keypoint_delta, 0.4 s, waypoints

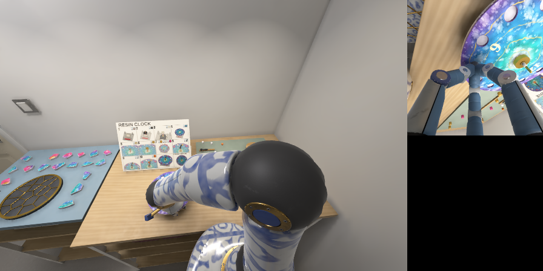R -118 612 271, 3 95 31, -13 -30 94, 0, tips 0 -8 147, 6 3 146, -7 3 146. Base. Camera 705, 0 64 77, 100 0 0

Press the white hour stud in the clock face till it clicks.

R513489503483501495484502495t500504497i494497497m507497497 B500500500
